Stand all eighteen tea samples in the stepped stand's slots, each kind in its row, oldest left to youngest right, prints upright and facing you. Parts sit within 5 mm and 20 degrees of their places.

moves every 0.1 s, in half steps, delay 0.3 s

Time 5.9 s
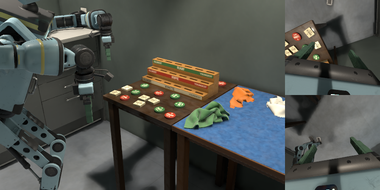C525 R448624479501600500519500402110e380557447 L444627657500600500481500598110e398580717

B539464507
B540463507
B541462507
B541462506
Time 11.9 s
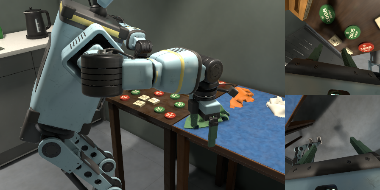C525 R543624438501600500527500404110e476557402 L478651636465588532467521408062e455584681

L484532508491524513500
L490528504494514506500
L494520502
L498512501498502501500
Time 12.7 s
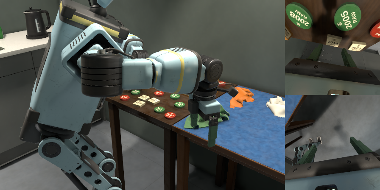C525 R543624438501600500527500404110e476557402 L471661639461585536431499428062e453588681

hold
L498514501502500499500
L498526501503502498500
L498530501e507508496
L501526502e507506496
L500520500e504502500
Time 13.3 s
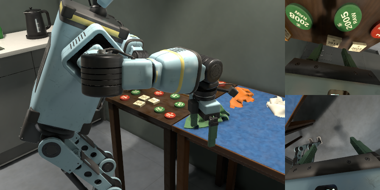C525 R543624438501600500527500404110e476557402 L471663639461585536431500428062e453589681

L498514501e502504499
hold
L500502500
hold
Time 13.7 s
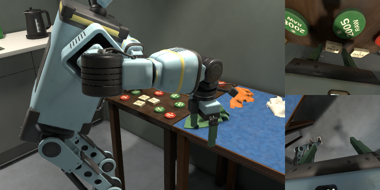C525 R543624438501600500527500404110e476557402 L470668639462585537430500428062e455591680

L502500499499500498474
hold
L500500500
hold
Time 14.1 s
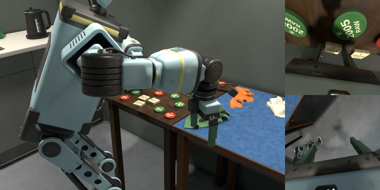C525 R543624438501600500527500404110e476557402 L471669639462585537430501428062e455591680

hold
hold
hold
hold
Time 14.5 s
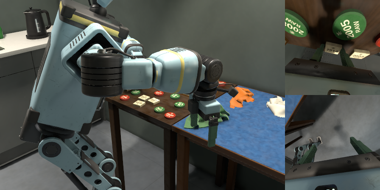C525 R543624438501600500527500404110e476557402 L471669639463585537430501428048e455591680

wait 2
L500484500
L503468501501498497500
L517456504500488488500
L531452508499478479500
L542460511497466466500
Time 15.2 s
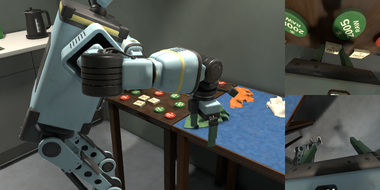C525 R543624438501600500527500404110e476557402 L471668639463585537430501428047e454590680

L548470512498460459500
L548480512497458454500
L548484512497458454500
L545486512497458454500
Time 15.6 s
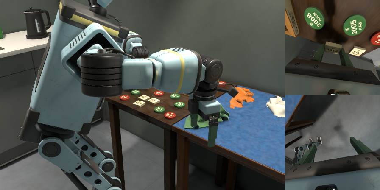C525 R543624438501600500527500404110e476557402 L477659640471591531443510418047e448585683

L542488511497456454500
L541488512497456454500
L542488514497458454500
L545488514497458454500
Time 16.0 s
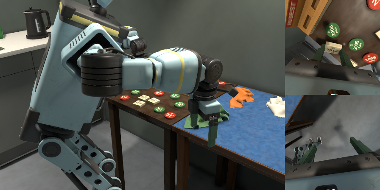C525 R543624438501600500527500404110e476557402 L486655643491597524473520406047e439583685

L545488514497458454500
L543488515497458454500
L544488517497458454500
L548490519496456453500
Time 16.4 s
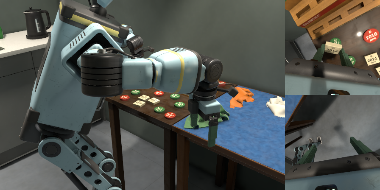C525 R543624438501600500527500404110e476557402 L496652646520595523517520403047e431582686

L552492522497458454500
L550498523499464461500e524514497
L544506522500472469500e528512496
L534512516499482479500
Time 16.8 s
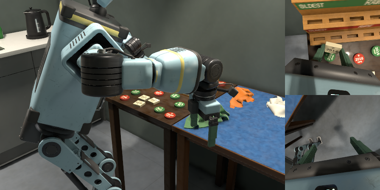C525 R543624438501600500527500404110e476557402 L506650649543585530551505414047e430584686

L522518512500490488500
L513516509500494496500
L505512504
L500506500500500500500
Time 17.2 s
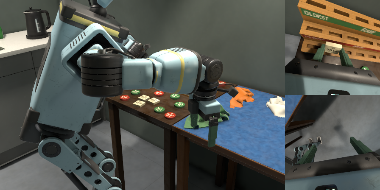C525 R543624438501600500527500404110e476557402 L516651653554574539568490427047e435587685

L499502498
hold
hold
hold
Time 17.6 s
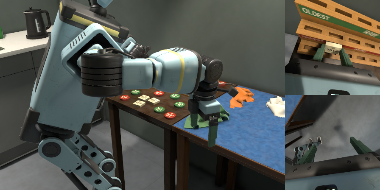C525 R543624438501600500527500404110e476557402 L517654654554573541569488429047e436589685

L502502496
L503504493499500498500
L502510496
L500514500
L498514501
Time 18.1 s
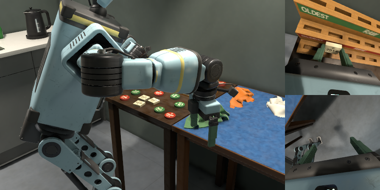C525 R543624438501600500527500404110e476557402 L518654654555573541569488429047e437589685

L498512501
L500508504
L500506507502498499500
L498508504510498496500
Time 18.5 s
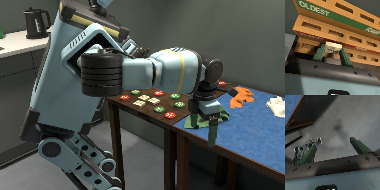C525 R543624438501600500527500404110e476557402 L518657653555573540569487429047e437590684

L499508498520498494500
L500512496526496493500
L498514494526496493500
L500512493525498491500
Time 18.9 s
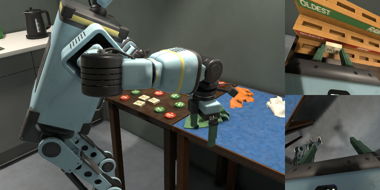C525 R543624438501600500527500404110e476557402 L518658654556570544570489429047e438591684

L498508494521500492500
L500506496511500495500
hold
hold
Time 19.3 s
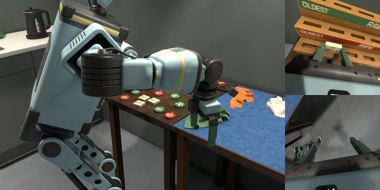C525 R543624438501600500527500404110e476557402 L517660653559556558571498430047e445598681

L500500500500500500500
L500500500500500500510
L500500500500500500509
hold
hold
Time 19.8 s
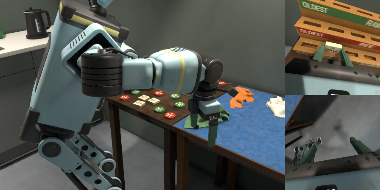C525 R543624438501600500527500404110e476557402 L517661652559554560571499430047e447600680

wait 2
L493488493
L488474484
L480466465494500509500
L478466447485500517500
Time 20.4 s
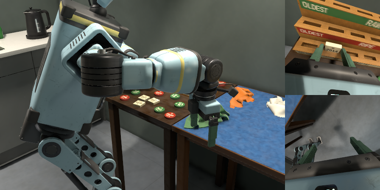C525 R543624438501600500527500404110e476557402 L517661652559554560571499430056e447600680

L483474432475500528500e535484495
L489488427465500539500
L494498428460500542500
L495502432459500543500
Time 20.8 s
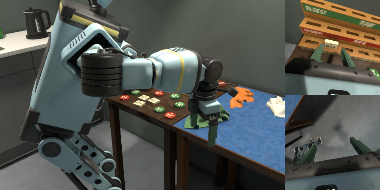C525 R543624438501600500527500404110e476557402 L513654645556560557571500430056e448599680

L494502435457500544500
L495502437457502544500
L496504438457502544500
L496504438459502543500
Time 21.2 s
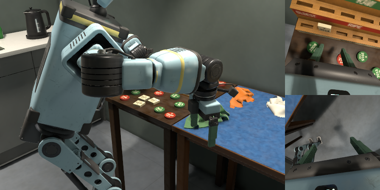C525 R543624438501600500527500404110e476557402 L511653630534586537570502429056e456596678

L495502437457502541500
L497502436456500542500
L497506431456500542500
L497510428459502540500
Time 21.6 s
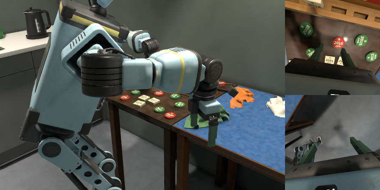C525 R543624438501600500527500404110e476557402 L510653617503600508568503427056e462596675

L496516434467502533500e532528468
L498524444473500524500
L500528462484500515500
L499528479491500508500
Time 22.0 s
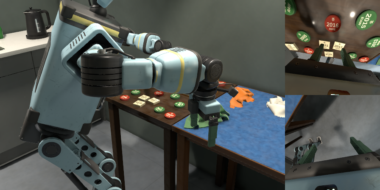C525 R543624438501600500527500404110e476557402 L509655602472593477567502426056e469601669

L499520491
L499514498
hold
hold
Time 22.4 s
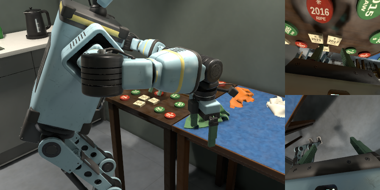C525 R543624438501600500527500404110e476557402 L509660594460585465567500425056e473606664

hold
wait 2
L499514498
L496528498503502501500
L496530498
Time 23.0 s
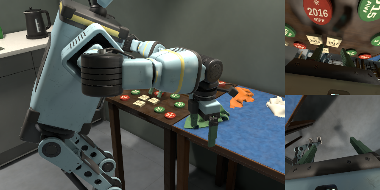C525 R543624438501600500527500404110e476557402 L509662593460585465567500425056e473607664

L499524498
L500520500
L500514500
hold
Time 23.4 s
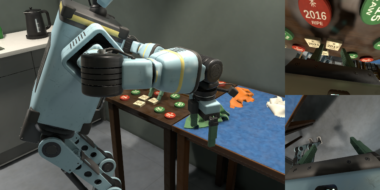C525 R543624438501600500527500404110e476557402 L508665593460585466566501425056e473609663

L500502500
L500502500500500500480
hold
L500500500
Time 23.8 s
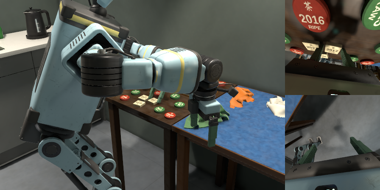C525 R543624438501600500527500404110e476557402 L508669593460585466566501425056e473610662

hold
hold
hold
L500484500
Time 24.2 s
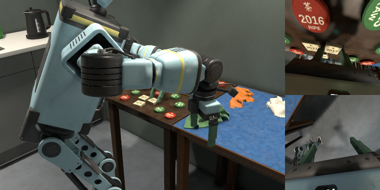C525 R543624438501600500527500404110e476557402 L508669593460585466566501425047e473611662

L502468503502500499500
L507454519506500491500
L515448535513498483500
L523454552524496471500e485450533
L529466564532496461500
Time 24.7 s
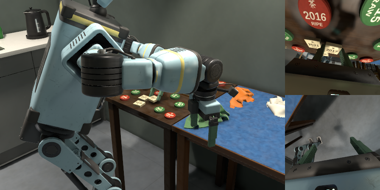C525 R543624438501600500527500404110e476557402 L508666593460585466566501425047e473609663

L530474566534496457500
L528480563536496456500
L527482561536494456500
L529484560536494456500
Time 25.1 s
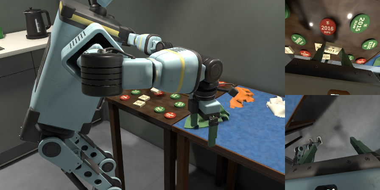C525 R543624438501600500527500404110e476557402 L514656605484597483568498427047e469600669

L529484560536496456500
L528484563536496456500
L530484566535494454500
L530488569534494457500
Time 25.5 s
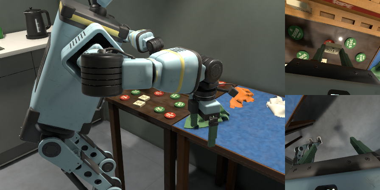C525 R543624438501600500527500404110e476557402 L520652618517598509570494428047e464595674

L528496567530496465500
L526506559522498472500
L520514542514498481500
L512520526
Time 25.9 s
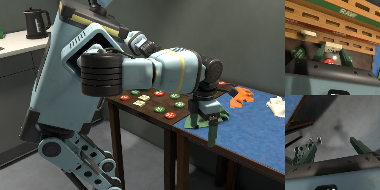C525 R543624438501600500527500404110e476557402 L527649633546582533570489429047e458595677

L508516512503500498500
L503510505
hold
L500502500
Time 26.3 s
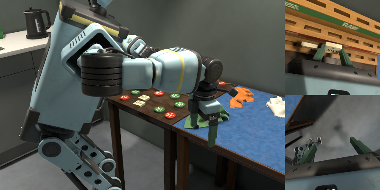C525 R543624438501600500527500404110e476557402 L530653641554574540569488429047e454597678

hold
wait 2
L501510497499498498500
L501518497501498497500
L500518500
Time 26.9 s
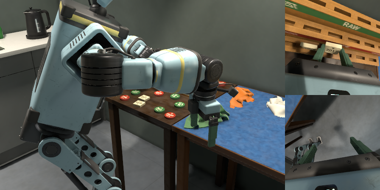C525 R543624438501600500527500404110e476557402 L531654641555573541569488429047e454597678

L501512502e503498501
L500508504
L499506506502500499500
L498508504510498496500
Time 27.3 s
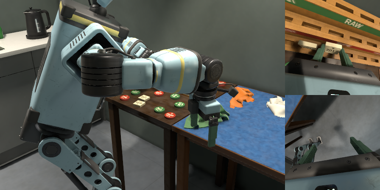C525 R543624438501600500527500404110e476557402 L531657641555573541570487429047e454599678

L499510498519496493500
L500512496525496494500
L498512494526498493500
L500510493525498491500
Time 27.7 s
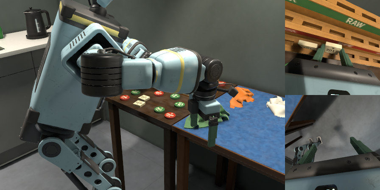C525 R543624438501600500527500404110e476557402 L531658641556569545570489429047e455599677

L500510493521498492500
hold
L499502498503500498500
hold
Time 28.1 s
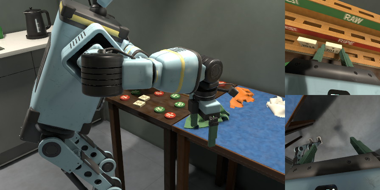C525 R543624438501600500527500404110e476557402 L531660640559556558571498430047e461605672

hold
L499500498501500502510
L499500498501500502509
hold
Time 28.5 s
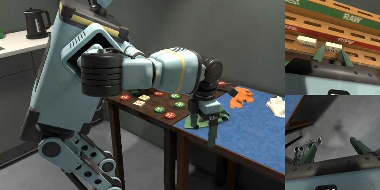C525 R543624438501600500527500404110e476557402 L531661640560553560571499430047e462607671

L501500502
hold
hold
hold
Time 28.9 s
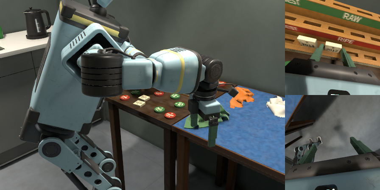C525 R543624438501600500527500404110e476557402 L530661639560553560571500430056e462607671

L494488494
L486476485498500501500
L474472474491500508500
L465474463481500519506
L460484456471500528500
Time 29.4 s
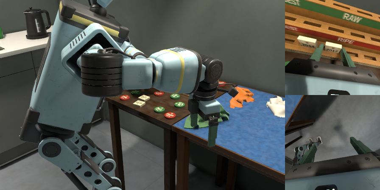C525 R543624438501600500527500404110e476557402 L530660639560553560571500430056e462607671

L460494456463498535500
L463502460458498538500e494478513
L465504460456500540500
L464504461456500540500
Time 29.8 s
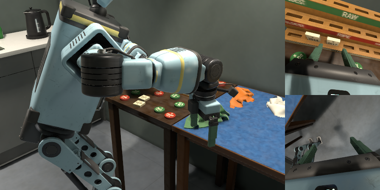C525 R543624438501600500527500404110e476557402 L523655632552567552571499430062e462604672

L465504463457498541500
L466504462457498541500
L466504462456500540500
L465504463456500540500
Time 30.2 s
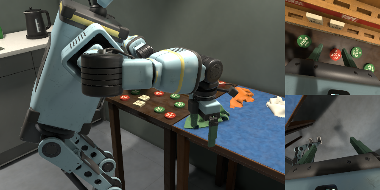C525 R543624438501600500527500404110e476557402 L515655623528592528572499430062e460600675

L464504461456498540500
L462504458458498538500
L462504458460498537500
L464510461465500534500
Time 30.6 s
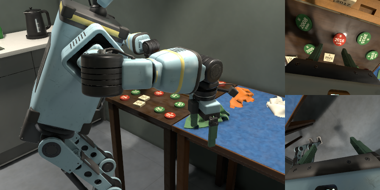C525 R543624438501600500527500404110e476557402 L507656616499600498572500431062e458600676

L470516467472500527500
L478520476482500516500
L486522485489500509500
L493518493494500506500
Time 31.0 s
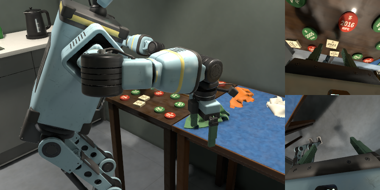C525 R543624438501600500527500404110e476557402 L500657608474593473573500432062e457604675

L496512498
hold
L500502500
hold
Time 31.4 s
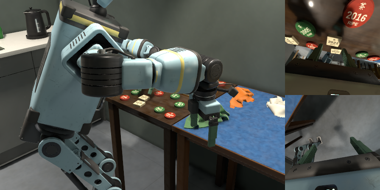C525 R543624438501600500527500404110e476557402 L496661603463585461573500432062e456607674

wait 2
L500512500
L500524500502498499500
L499530498
L500526500500500500500
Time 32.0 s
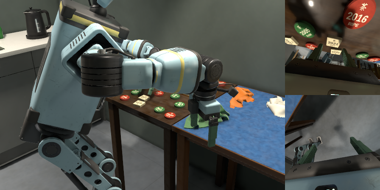C525 R543624438501600500527500404110e476557402 L496662603463585461573501432062e456608674

L501518502
L500512500
hold
L500504500
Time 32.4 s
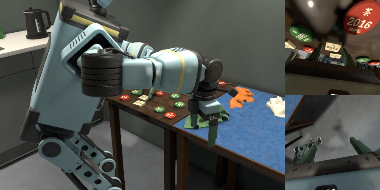C525 R543624438501600500527500404110e476557402 L495667603464585462574501432062e456610673

L500502500500500500474
hold
hold
hold
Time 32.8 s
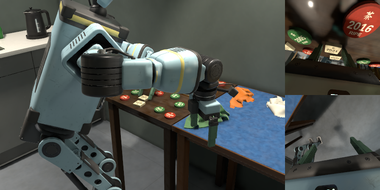C525 R543624438501600500527500404110e476557402 L496669603464585462573501432062e456610672

hold
hold
L500484500e503486505
L506466501502500499500
L524452504507500493500
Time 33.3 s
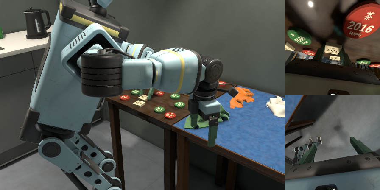C525 R543624438501600500527500404110e476557402 L495669603464585462573501432047e456611672

L545446507514500484500
L569452511523500473500
L584464513531498464500
L587474514537498458500
